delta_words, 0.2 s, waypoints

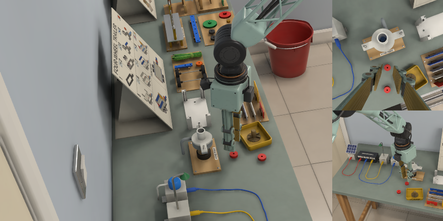R 45 1122 1231, -5 100 3, 40 -1 92, 36. Camera 1196, -9 62 78, 99 14 0

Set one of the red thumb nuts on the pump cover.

R right 1 down 12 away 1 tipnear 2 tipright 2
